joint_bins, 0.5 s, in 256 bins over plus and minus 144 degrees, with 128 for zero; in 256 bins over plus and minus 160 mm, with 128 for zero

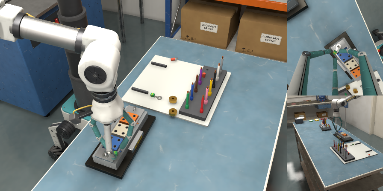R joints 44 64 -61 86 72 -75 -98, 521 -514 75, 0 0 -100, -46 89 1, 31, tips 0 -22 200, 19 11 200, -19 11 199. Torso joints 511. Base. Camera 868 -935 754, -37 64 -67, 89 46 -5

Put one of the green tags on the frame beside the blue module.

127 127 128 127 127 129 128 19 128 136 128 121 123 128 134 125 128 128 128 128 128
